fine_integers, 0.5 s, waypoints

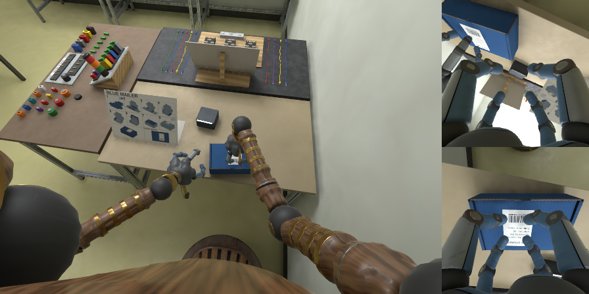R 621 9 123, 1 0 -100, 58 82 1, 53, tips 0 -36 179, 36 0 179, 0 36 179, -36 0 179. L 517 218 200, 75 -17 -64, -55 38 -74, 74, tips 0 47 179, 47 0 179, 0 -47 178, -47 0 179. Base. Camera 101 14 1111, 49 8 -87, 16 -99 0
62102,917,12326,9481,29810,111,5278,0,-3630,17892,3564,34,17863,4,3608,17911,-3567,45,17915,51683,21764,19991,-12473,20538,-7775,7403,0,4681,17894,4684,20,17877,14,-4681,17840,-4674,-17,17855,0,0,0

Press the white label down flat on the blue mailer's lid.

62570,-7407,18284,9223,28981,1115,7444,0,-4733,17892,4689,34,17865,4,4730,17911,-4688,44,17916,51600,21709,20284,-12470,20532,-7783,7432,0,4656,17888,4707,20,17872,14,-4704,17835,-4637,-17,17835,1,2,-4
